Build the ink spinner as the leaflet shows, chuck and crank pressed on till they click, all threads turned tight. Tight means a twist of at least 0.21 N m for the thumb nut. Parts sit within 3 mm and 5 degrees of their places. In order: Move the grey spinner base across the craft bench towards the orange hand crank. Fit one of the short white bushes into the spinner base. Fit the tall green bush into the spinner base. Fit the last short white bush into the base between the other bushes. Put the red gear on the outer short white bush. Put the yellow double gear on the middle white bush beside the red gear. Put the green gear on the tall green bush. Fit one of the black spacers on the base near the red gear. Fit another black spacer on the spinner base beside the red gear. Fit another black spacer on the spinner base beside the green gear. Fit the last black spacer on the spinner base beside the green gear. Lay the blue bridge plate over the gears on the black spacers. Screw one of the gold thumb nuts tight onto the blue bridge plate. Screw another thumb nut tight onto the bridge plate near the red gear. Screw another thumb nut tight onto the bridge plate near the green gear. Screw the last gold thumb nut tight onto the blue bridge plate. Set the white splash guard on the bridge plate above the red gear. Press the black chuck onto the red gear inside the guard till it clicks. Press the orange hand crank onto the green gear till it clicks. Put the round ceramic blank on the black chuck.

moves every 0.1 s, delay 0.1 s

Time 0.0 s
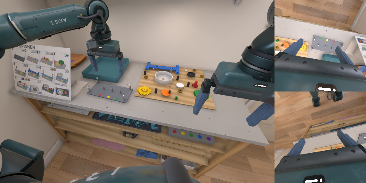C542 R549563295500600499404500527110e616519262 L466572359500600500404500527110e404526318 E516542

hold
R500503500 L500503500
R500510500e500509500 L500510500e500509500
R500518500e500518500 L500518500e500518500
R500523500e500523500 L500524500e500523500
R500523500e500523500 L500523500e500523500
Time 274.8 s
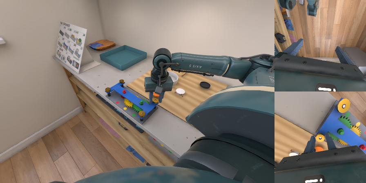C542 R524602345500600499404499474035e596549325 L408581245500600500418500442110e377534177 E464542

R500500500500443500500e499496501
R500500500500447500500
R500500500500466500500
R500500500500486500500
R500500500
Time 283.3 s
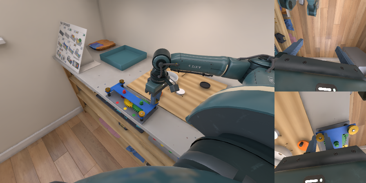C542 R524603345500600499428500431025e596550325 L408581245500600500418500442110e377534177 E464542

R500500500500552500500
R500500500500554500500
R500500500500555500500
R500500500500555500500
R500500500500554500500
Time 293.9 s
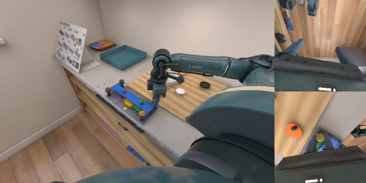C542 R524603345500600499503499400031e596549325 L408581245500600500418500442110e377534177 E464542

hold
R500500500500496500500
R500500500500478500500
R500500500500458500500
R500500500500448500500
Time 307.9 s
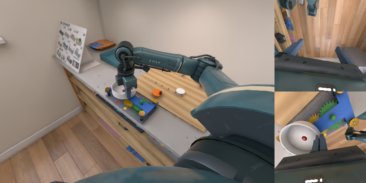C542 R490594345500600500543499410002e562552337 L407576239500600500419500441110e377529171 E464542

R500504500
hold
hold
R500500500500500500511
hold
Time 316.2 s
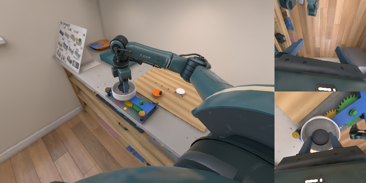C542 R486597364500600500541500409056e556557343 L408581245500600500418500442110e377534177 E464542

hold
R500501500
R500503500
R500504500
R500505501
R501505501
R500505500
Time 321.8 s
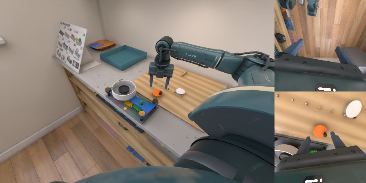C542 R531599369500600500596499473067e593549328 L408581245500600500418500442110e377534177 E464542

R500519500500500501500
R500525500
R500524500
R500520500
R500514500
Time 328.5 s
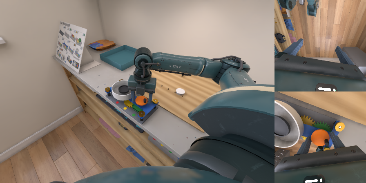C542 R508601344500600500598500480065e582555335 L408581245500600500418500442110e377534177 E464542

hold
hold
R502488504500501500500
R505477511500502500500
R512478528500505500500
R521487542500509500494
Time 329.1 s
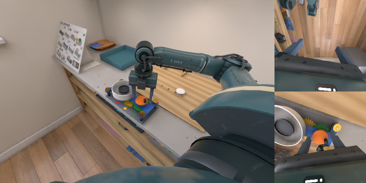C542 R510594349500600500597500477065e582553335 L408581245500600500418500442110e378534177 E464542

R535495544499512500500
R546499536500514500500
R554500525500515500500
R557500516500514500500
R559500512500514500500
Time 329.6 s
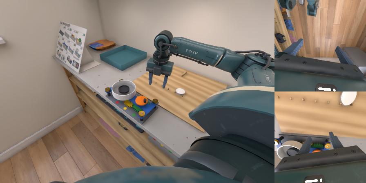C542 R534593366500600499589500454059e596547325 L408581245500600500418500442110e377534177 E464542

R560501512500514500500
R559502513500513500500
R554505514500512500500
R540513512500509500500
R524520508500505500500
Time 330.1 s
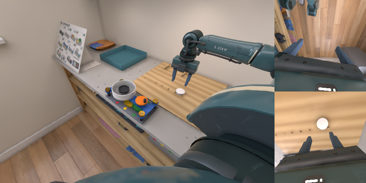C542 R561594372499600499577500436059e607539314 L408581245500600500418500442110e377534177 E464542

R510516504500502499500
R503507501
hold
hold
hold
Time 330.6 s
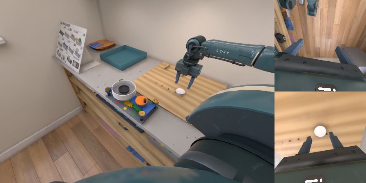C542 R565600373500600499575500434059e608538312 L408581245500600500418500442110e378534177 E464542

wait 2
R500515500
R500528500
R500531500
R500524500
R500513500501500500500
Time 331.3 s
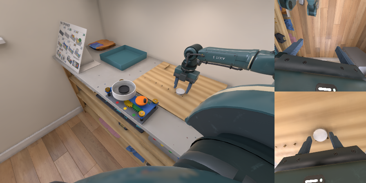C542 R565610373500600499575500434059e607539313 L408581245500600500418500442110e377534177 E464542

hold
R500500500
R500500500500500500477
hold
hold
hold
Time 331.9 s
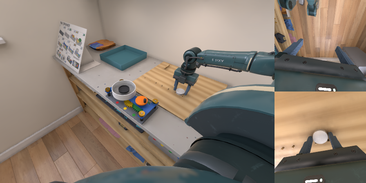C542 R565612373500600500575500434050e607540313 L408581245500600500418500442110e377534177 E464542

hold
hold
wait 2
R499485500
R496469499500501500500
R485457498500502500500
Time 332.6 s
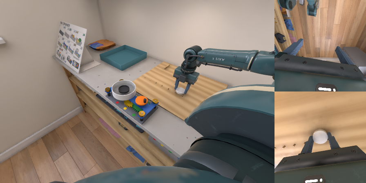C542 R564608373500600500575500434047e607539313 L408581245500600500418500442110e377534177 E464542

R471454497500504500500
R455463495500505500500
R445477493500507500500
R438490493499508500500e469518532
R436497493499508500500e464516532
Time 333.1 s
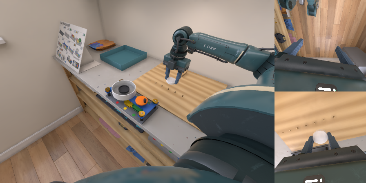C542 R544590371500600500568500427047e602543320 L408581245500600500418500442110e377534177 E464542

R435499492500508500500
R436500492500508500500
R436500492500508501500
R436501492500508501500
R436500492500508500500
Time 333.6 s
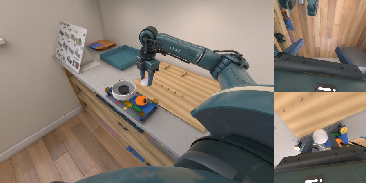C542 R507590367500600500556500417047e574553339 L408581245500600500418500442110e377534177 E464542

R439501493500508500500e447500516
R452507495501506500500e461496510
R469512496501504501500e475499505
R485510498500502501500
R495505500
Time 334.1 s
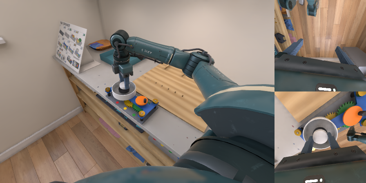C542 R486593365500600500547500412047e556553344 L408581245500600500418500442110e378534177 E464542

hold
hold
R501500500
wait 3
R500501500
R501503500
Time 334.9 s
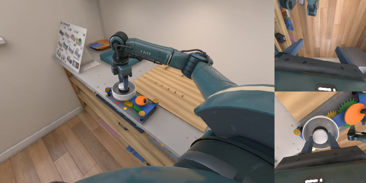C542 R486594365500600500548500412047e556554344 L408581245500600500418500442110e377534177 E464542

R501504500
R500504500
R500504500
R500504500
R500504500
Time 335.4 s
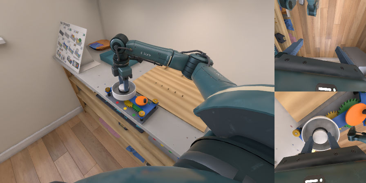C542 R486596365500600500548500412047e556554344 L408581245500600500418500442110e378534177 E464542

R500504499
R500503499
hold
hold
R500500500500500499510
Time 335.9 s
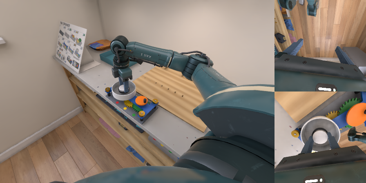C542 R486597364500600500548500412047e557555343 L408581245500600500418500442110e377534177 E464542

hold
hold
hold
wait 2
R500485500
R500469500
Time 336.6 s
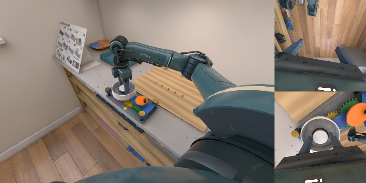C542 R486597364500600500548499412057e556555343 L408581245500600500418500442110e377534177 E464542

R499452500e497470504
R500446500e500455504
R501450501e500455501
R500463500e499464499
R500481500500500500500
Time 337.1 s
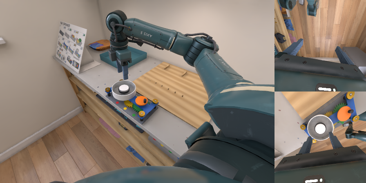C542 R486573365500600500548500412057e555536345 L408581245500600500418500442110e378534177 E464542

R500493500
hold
hold
hold
hold
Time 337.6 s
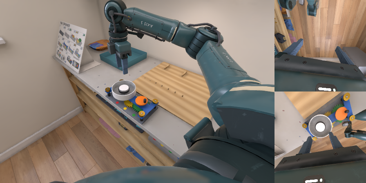C542 R486570365500600500548500412057e555534344 L408581245500600500418500442110e377534177 E464542

hold
hold
hold
hold
hold
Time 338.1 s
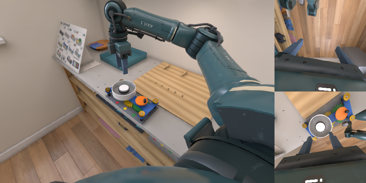C542 R486570365500600500548500412057e555534345 L408581245500600500418500442110e377534177 E464542

done
